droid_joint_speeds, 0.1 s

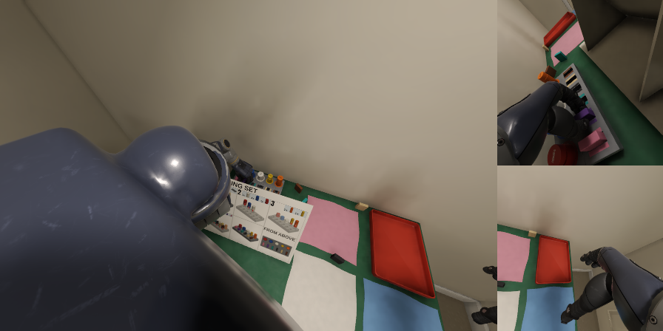R joints 59 57 -62 119 44 -98 34, 461 -239 377, 0 0 -100, 100 0 0, 96, tips 15 -12 123, 21 106 124, 4 106 125, -13 107 122, -28 104 102. L joints 88 57 -107 52 114 -64 -110, 355 449 49, 2 -1 -100, -46 89 -2, 9, tips 15 -34 125, 24 -59 125, 7 -58 126, -10 -43 56, -22 -42 51. Torso joints 728. Base. Head 52 52. Camera 79 59 802, 38 48 -79, 79 -62 0

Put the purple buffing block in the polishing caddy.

[0.00, 0.00, 0.00, 0.00, 0.00, 0.00, 0.00, 0.00, 0.000, 0.000, 0.000, 0.000, 0.000, 0.000, 0.000, 0.000, 0.000, 0.000, 0.000, 0.000, 0.000, 0.000, 0.000, 0.00, 0.00, 0.00, 0.00, 0.00, 0.00, 0.00, 0.91, -0.014, 0.164, 0.051, 0.017, -0.080, 0.025, 0.011, -0.089, 0.036, 0.000, 0.000, 0.000, 0.000, 0.000, 0.000, 0.000, 0.000, 0.000, 0.00, 0.00, 0.00]
